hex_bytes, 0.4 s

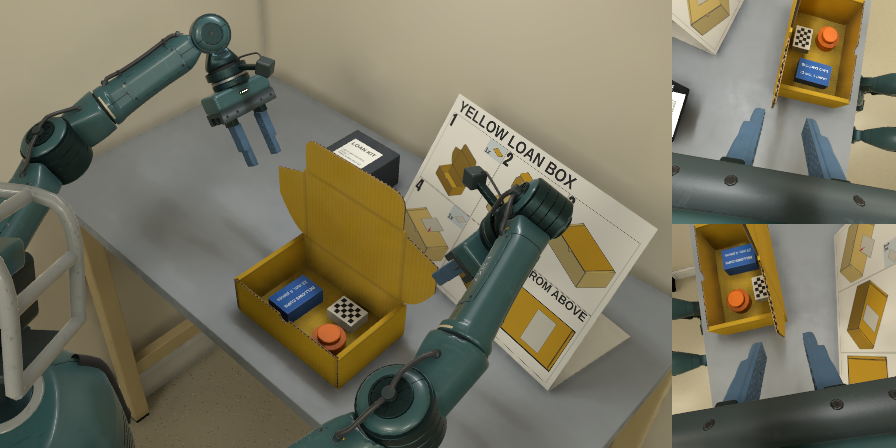R 168 797 786, -38 85 37, 70 0 71, 40. L -122 790 1047, 37 85 -38, -70 -1 -72, 40. Base. Camera 1006, 0 67 74, 100 0 0

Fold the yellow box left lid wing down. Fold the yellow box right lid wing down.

800800800800800800A3F80075983C7FE7FC80FA2E800800800
